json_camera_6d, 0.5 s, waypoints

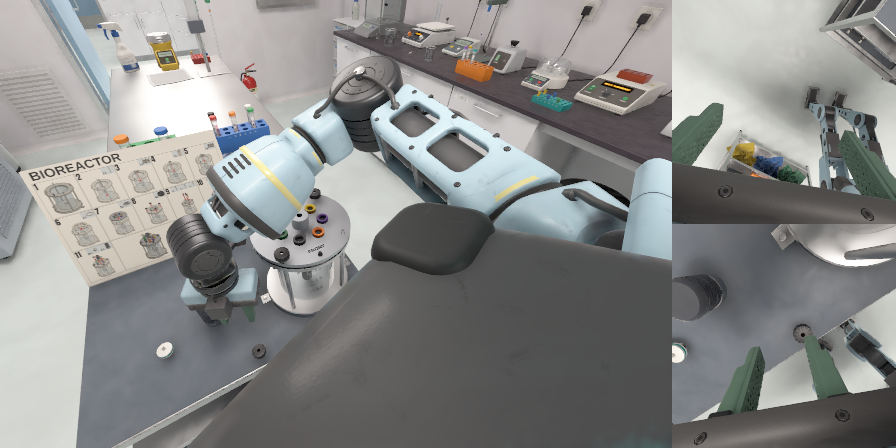R -189 177 532, 0 70 71, 100 -6 6, 39. L -442 336 -2, 0 70 71, 65 -54 53, 110. Base. Head -49 45. Camera 621, 0 -70 -71
{"right": {"position": [-0.189, 0.177, 0.532], "rotation": [-0.086, -0.709, 0.700, 0.996, -0.064, 0.058], "gripper": 0.039}, "left": {"position": [-0.442, 0.336, -0.002], "rotation": [-0.757, -0.466, 0.457, 0.653, -0.540, 0.530], "gripper": 0.110}, "base": [0.000, 0.000, 0.000], "head": [-0.857, 0.793]}

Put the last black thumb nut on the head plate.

{"right": {"position": [-0.165, 0.245, 0.560], "rotation": [-0.275, -0.684, 0.676, 0.961, -0.196, 0.193], "gripper": 0.039}, "left": {"position": [-0.442, 0.336, -0.002], "rotation": [-0.757, -0.466, 0.458, 0.653, -0.540, 0.530], "gripper": 0.110}, "base": [0.000, 0.000, 0.000], "head": [-0.857, 0.793]}
